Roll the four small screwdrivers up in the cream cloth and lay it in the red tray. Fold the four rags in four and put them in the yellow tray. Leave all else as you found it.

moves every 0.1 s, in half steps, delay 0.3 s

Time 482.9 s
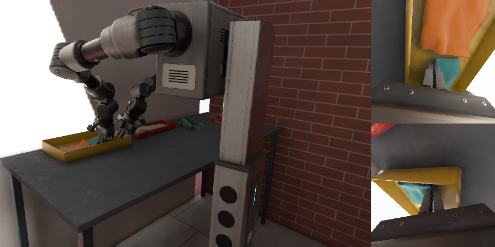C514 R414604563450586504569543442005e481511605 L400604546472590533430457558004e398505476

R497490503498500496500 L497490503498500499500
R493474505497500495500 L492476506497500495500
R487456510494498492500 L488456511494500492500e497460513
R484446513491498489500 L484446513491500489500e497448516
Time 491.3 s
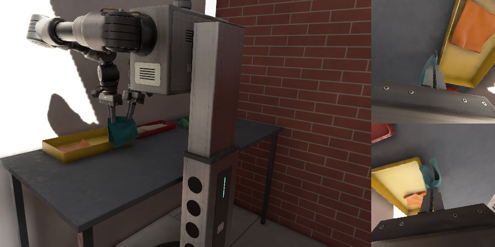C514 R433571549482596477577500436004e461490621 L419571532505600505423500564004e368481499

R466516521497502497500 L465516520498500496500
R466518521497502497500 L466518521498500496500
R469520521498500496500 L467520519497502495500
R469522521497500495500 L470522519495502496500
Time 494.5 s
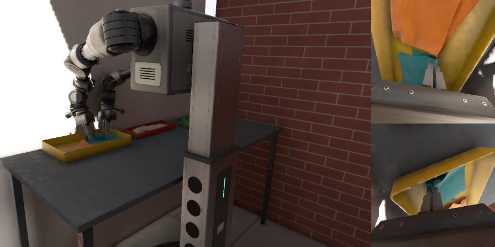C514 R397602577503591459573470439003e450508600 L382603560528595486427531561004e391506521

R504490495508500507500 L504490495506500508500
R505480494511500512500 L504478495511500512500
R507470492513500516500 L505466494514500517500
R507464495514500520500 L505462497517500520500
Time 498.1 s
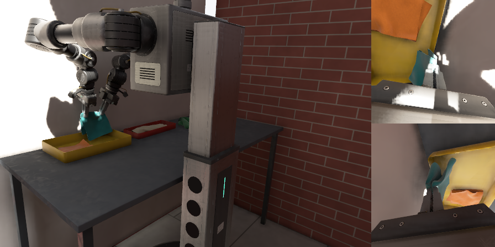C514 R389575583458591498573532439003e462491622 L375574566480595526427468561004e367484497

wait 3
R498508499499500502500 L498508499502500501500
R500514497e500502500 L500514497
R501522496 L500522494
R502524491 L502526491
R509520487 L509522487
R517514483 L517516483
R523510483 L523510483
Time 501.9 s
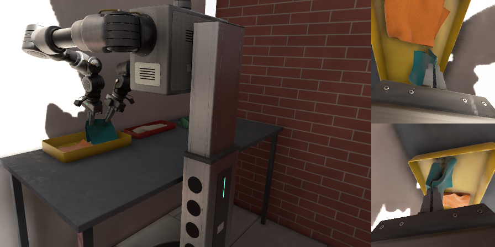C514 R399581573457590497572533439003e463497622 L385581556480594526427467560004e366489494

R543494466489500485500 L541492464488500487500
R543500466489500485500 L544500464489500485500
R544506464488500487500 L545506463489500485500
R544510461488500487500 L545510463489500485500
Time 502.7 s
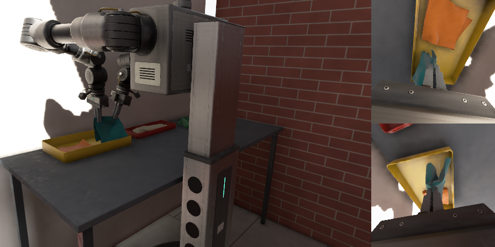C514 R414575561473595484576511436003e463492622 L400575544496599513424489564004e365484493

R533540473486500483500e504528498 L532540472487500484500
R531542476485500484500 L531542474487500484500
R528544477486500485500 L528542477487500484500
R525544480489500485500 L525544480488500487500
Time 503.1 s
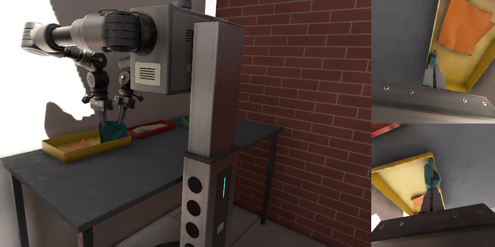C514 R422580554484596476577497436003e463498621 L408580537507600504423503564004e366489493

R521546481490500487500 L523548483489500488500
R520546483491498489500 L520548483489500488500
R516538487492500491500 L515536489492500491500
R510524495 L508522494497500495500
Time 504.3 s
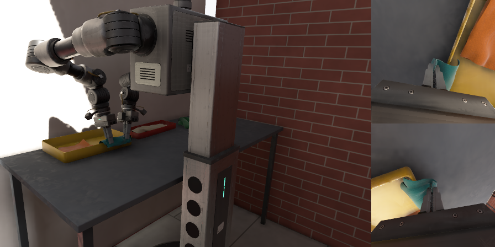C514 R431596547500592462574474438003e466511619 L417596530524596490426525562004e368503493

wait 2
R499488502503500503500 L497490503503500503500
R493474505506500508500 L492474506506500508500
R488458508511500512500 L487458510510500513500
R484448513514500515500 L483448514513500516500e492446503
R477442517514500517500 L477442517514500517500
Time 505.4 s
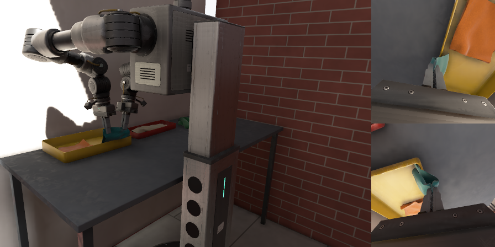C514 R426583550488595472577490436003e464502621 L412583533512599500424510564004e366493493

R456462536516500519500 L454462535514500520500
R451476542514502517500 L451476542514500517500
R445488545513502516500 L447490547514500517500
R444498547514500515500 L444498547513500516500
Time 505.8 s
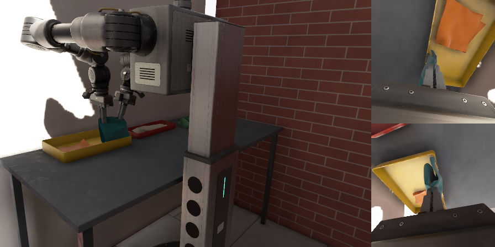C514 R418572557475595483577509436003e462490622 L404572540498599511423491564004e366482494

R444500547514500515500 L444502544513500516500
R445504545513500516500 L444504544512500513500
R445504545511500515500e503498503 L447506544512500513500
R447510544509500511500e500500500 L447508544511500512500
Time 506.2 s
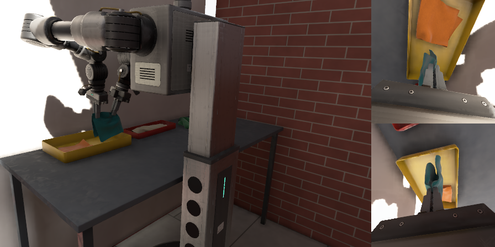C514 R407570566465593492575522438003e462488622 L393570550487597519425478562004e366481494

R448512542508500509500e500504500 L449512543509500511500
R448516542506500508500e502512501 L448514542506500508500
R452516540506500508500e502510501 L449516541506500508500
R463512531505500507500 L463512531
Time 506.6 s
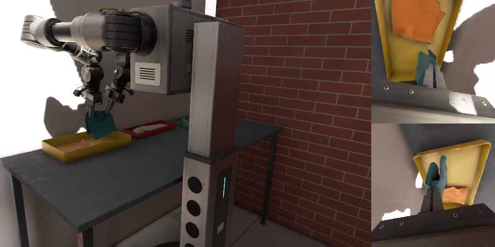C514 R398571574459591497573531439003e462488622 L384571557480595526427468561004e366482494

R479508519 L479508519
R491504508 L491504508503500503500
R499502502502500501500
hold
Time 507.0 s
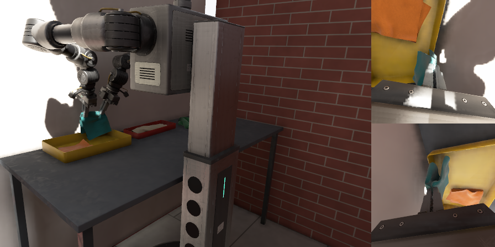C514 R389574582454589500571537440003e462491622 L375574565476593529428464560004e366484495

hold
hold
hold
hold
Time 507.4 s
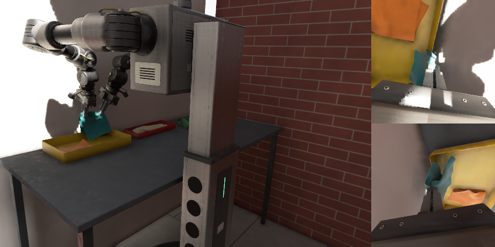C514 R388574582454589501571537441003e462491622 L374574565476592530429462559004e366485495

hold
hold
hold
hold
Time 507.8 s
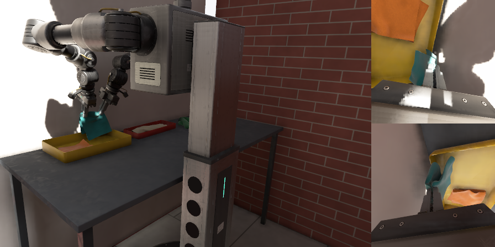C514 R388574582454589501571537441003e462491622 L374574565476592530429462559004e366485495

hold
hold
hold
hold
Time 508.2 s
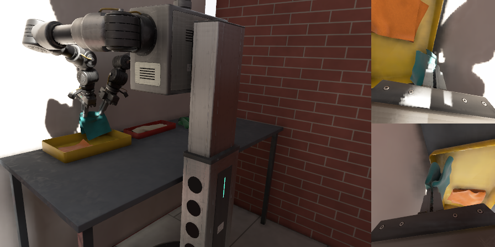C514 R388574582454589501571537441003e462491622 L374574565476592530429462559004e366485495

hold
hold
hold
hold
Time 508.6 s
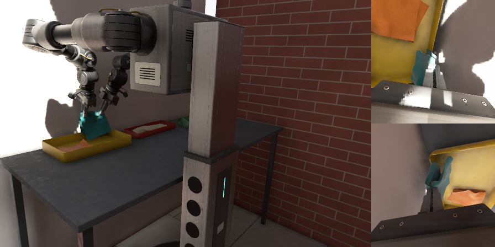C514 R388574582454589501571537441003e462491622 L374574565476592530429462559004e366485495

hold
hold
hold
hold
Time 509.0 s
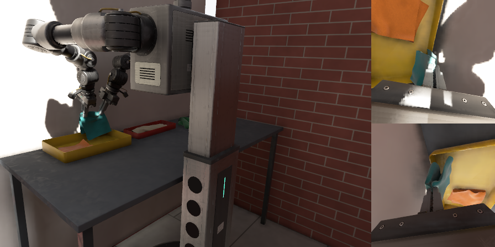C514 R388574582454589501571537441003e462491622 L374574565476592530429462559004e366485495

hold
hold
hold
R497510497 L500510497
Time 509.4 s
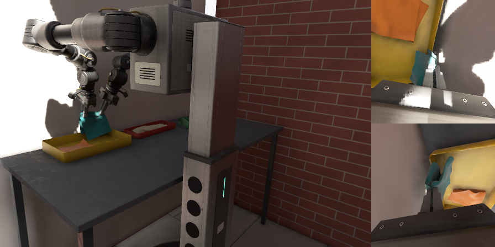C514 R388574582454589501571537441003e462491622 L374574565476592530429462559004e366485495

R497518495 L500518494
R506520490499500502500 L508520488
R515514486 L516514485
R522508484 L523508483e498496499
R524504481 L524506481
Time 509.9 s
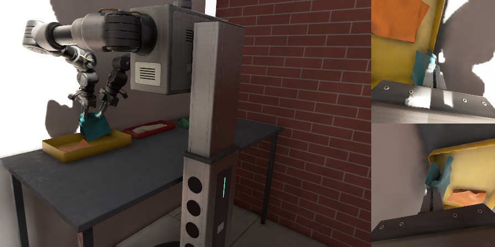C514 R388576581454589500571537441003e462493621 L374576564476592530429462559004e366487494

R524504481 L524504481
R520506483 L521506481
R512506489 L512504489
R504504495
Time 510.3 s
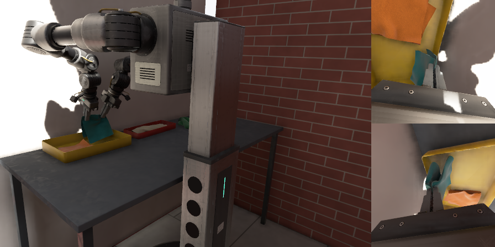C514 R393577578453588500571537440003e463494622 L379577561476592530429462559004e366487494

hold
hold
hold
hold
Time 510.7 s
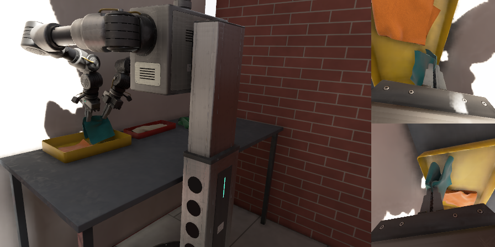C514 R394578576453589500571537440003e463495622 L380578559476592530429462559004e366487494

hold
R501502498
hold
hold
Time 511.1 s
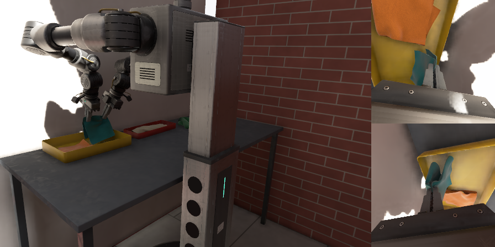C514 R394578576454589500571537440003e463495622 L380578559476592530429462559004e366487494

hold
hold
hold
hold
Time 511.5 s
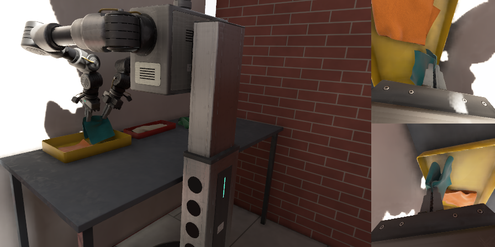C514 R394578576454589500571537440003e463495622 L380578559476592530429462559004e366487494

R500502500
hold
hold
hold
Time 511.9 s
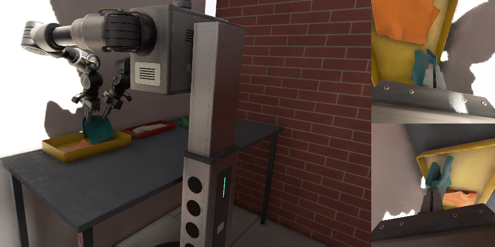C514 R394578576454589500571537440003e463495622 L380578559476592530429462559004e366487494

hold
R504492495500500497500 L507492495497500497500
R511482491497500495500 L512482489495500496500
R520468483494500492500 L520468483492500493500
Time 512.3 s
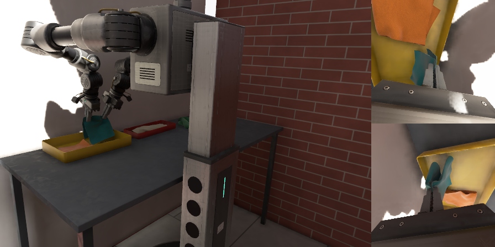C514 R394578576454589500571537440003e463495622 L380578559476592530429462559004e366487494

R525460480492500491500e496460499 L525460477491502489500
R531458474492500488500 L531458474489502488500
R533462471492500488500 L533462471489500488500
R537470466492500488500 L537470466491500489500
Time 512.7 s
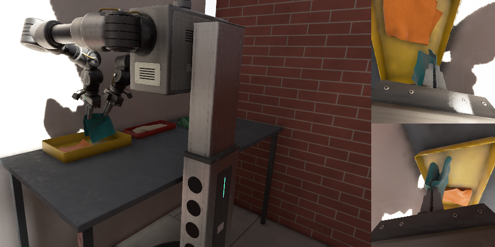C514 R397573574457590497572533439003e462492622 L383573557479594526428467561004e366484494

R541478464492500488500 L541478464491500489500e498470493
R545486463491500489500 L545486463491500489500e501466498
R547490464491500489500 L548490462491500489500e505464504
R547492464492500491500 L548492462491500489500e503472503
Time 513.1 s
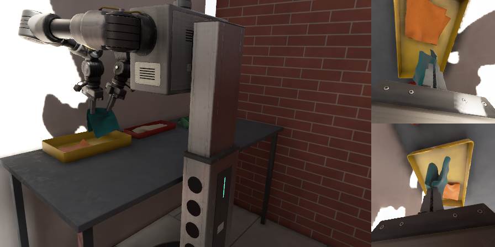C514 R404566568465593492575523438003e461485622 L390566551487597520426477563004e365478492

R547496461492500491500 L548496460491500489500e503484503
R547498461492500491500 L548498460491500489500
R547500461492500491500 L547498461492500491500
R547502461492500491500 L545502463492500491500
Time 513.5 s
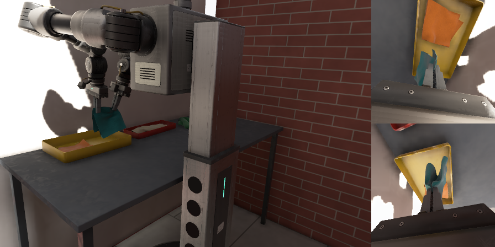C514 R415563559471595486576513436003e461483621 L401563542494599513424487564004e366471493

R547506461492500491500 L545506463494500492500
R545514463494498492500 L545514463494500492500
R543522466495498493500 L544522464495500493500
R535534472497500495500 L535534472495500493500
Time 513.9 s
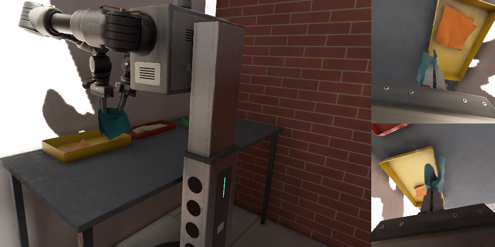C514 R423563552477595481576506436003e460484620 L409563535500600509424494564004e366471493

R524542481497500495500 L524544481
R503546497497500495500 L503546500495500496500
R483544514495500496500e514526512 L483544514495500496500
R469536526495500496500e517520514 L468536525495500493500e495518488
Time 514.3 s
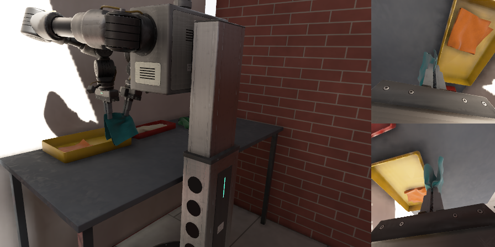C514 R430568545481596479577501436003e458488618 L417568528504600506423499564004e366476495

R461528533494500495500e517516514 L461528530495500493500
R460524531494500492500 L460524534495500493500
R463528531494500492500 L463526531494500492500
R464530530494500492500 L464530530494500492500
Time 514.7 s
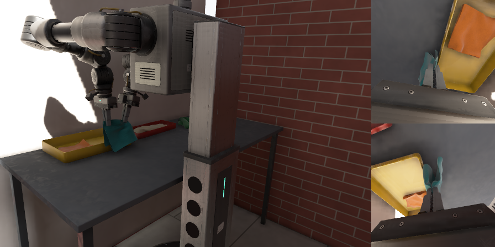C514 R426576549485596475577496436003e461495620 L412576532508600502424505564004e366483494

R465534531494500492500 L465534528494500492500
R467536529492500491500 L467536527494500492500
R467538527492502491500 L469538526492500491500
R468538525494502492500 L469540526492500491500
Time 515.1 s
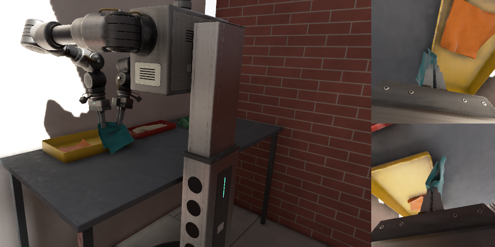C514 R419581555490595471577489437003e462498621 L405581538513599498424511564004e366486494

R471540525494500492500 L469540526494500492500
R471540525494500492500 L468540525495500493500
R471542525495500493500 L468542525495500493500
R469542524495500496500 L471542525495500496500
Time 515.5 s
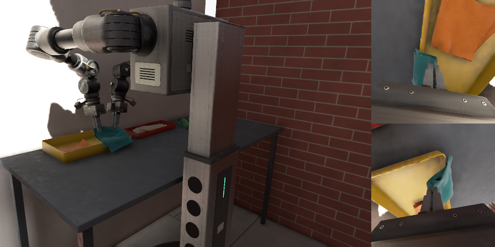C514 R413588560495594467575481437003e462502619 L399588543519598493425520563004e368491497

R469542524495500496500 L471542525495500496500
R468540528 L469540526
R467538529 L467538527
R463534531503500503500 L463534531502500504500
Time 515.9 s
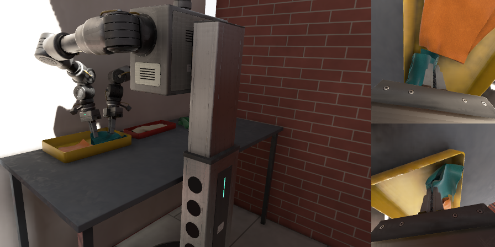C514 R406596565500593463575475438003e459506614 L393596548523597489426525563004e372496503

R461528530506500505500 L461528530505500507500
R469518524506500505500 L468518525506500508500
R481512516503500505500 L478512516
R491506508503500503500
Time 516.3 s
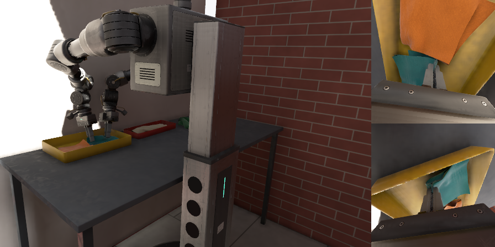C514 R399603571500593463575475438003e454509607 L386603554523597489426525562004e379502510

hold
hold
hold
hold
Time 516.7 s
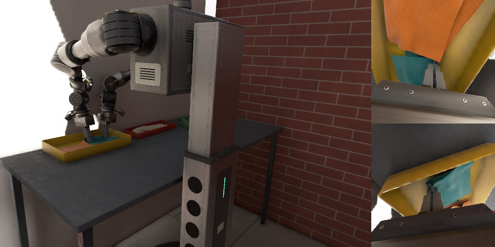C514 R396605574497594465575479438003e452510604 L382605557521597491425522563004e381503513

R500504503500502500500 L499502502502498501510
R500502503 L497500503503498503507
R502502501 L496500502502498504500
R503502500502500501500 L496500502503500505506
L492498506506500508500
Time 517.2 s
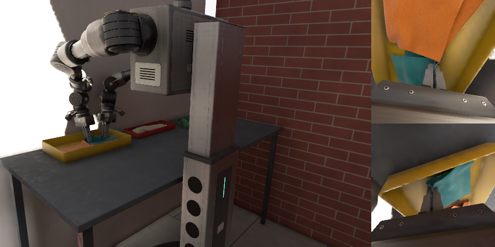C514 R396605574497594465575479437003e452510603 L382605557520598492425521563009e381503513

L487490512509500511500
L487468510511500512500
L492448503509500511500
L495438493508500509500
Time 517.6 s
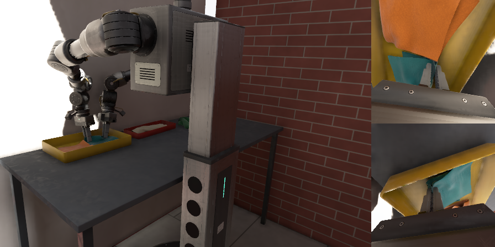C514 R396605574496594466575480437003e453510605 L380604559515599496424514563017e378502510

R500502500 L500438484506500505500
L502440473505500504500
L503444469
L503448463503500500500
